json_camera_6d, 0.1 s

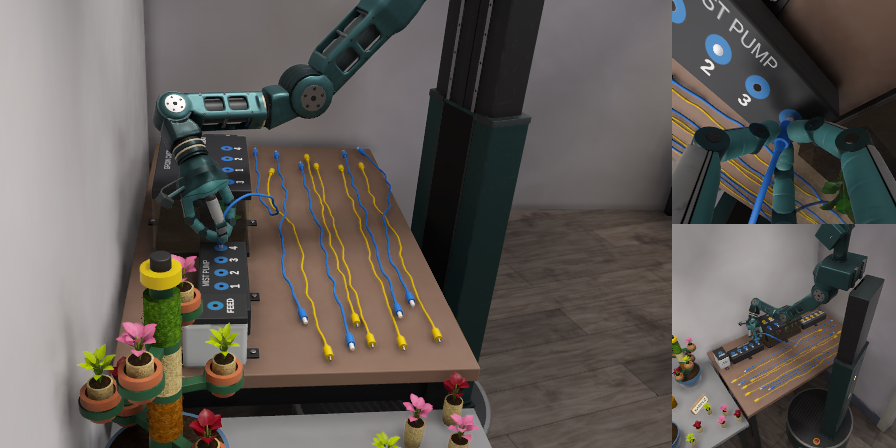R -220 19 1390, 24 87 44, -39 -32 86, 8, tips 0 -13 151, 11 6 150, -11 6 150. Base. Camera 1529, 8 -89 -45
{"arm": {"position": [-0.220, 0.019, 1.390], "rotation": [-0.889, 0.376, -0.263, -0.392, -0.325, 0.861], "gripper": 0.008, "thumb": [0.000, -0.013, 0.151], "index": [0.011, 0.006, 0.150], "middle": [-0.011, 0.006, 0.150]}, "base": [0.000, 0.000, 0.000]}

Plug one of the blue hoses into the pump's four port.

{"arm": {"position": [-0.219, 0.027, 1.393], "rotation": [-0.892, 0.363, -0.268, -0.393, -0.334, 0.857], "gripper": 0.014, "thumb": [0.001, 0.009, 0.137], "index": [-0.018, -0.011, 0.124], "middle": [0.017, -0.007, 0.131]}, "base": [0.000, 0.000, 0.000]}
